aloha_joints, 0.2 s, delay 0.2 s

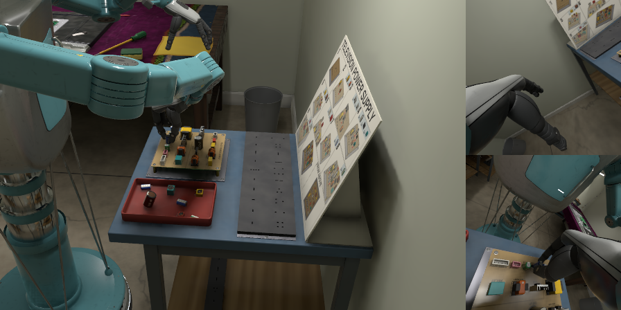R joints 90 25 -102 85 123 -71 -90, 409 -63 57, 0 0 -100, -77 64 0, 1, tips 15 36 124, 16 58 125, 6 45 63. L joints 47 51 -30 128 45 -97 47, 470 261 170, 0 0 -100, -100 0 0, 96, tips 15 12 123, 21 -106 124, 4 -106 125. Torso joints 319. Base. Camera 455 -1037 654, 10 82 -56, 99 -11 2
[0.819, 0.892, -0.521, 2.236, 0.785, -1.692, 0.821, 1.00, 0.015, 0.012, 0.123, 0.021, -0.106, 0.124, 0.004, -0.106, 0.125, 1.564, 0.428, -1.774, 1.476, 2.153, -1.244, -1.577, 0.01, 0.015, 0.036, 0.124, 0.016, 0.058, 0.125, 0.006, 0.045, 0.063, 0.319, 0.000, 0.000, 0.000]

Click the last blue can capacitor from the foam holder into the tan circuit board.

[0.819, 0.892, -0.521, 2.236, 0.785, -1.692, 0.821, 1.00, 0.015, 0.012, 0.123, 0.021, -0.106, 0.124, 0.004, -0.106, 0.125, 1.549, 0.419, -1.776, 1.462, 2.144, -1.243, -1.591, 0.00, 0.017, 0.046, 0.121, 0.018, 0.048, 0.122, 0.006, 0.045, 0.063, 0.319, 0.000, 0.000, 0.000]
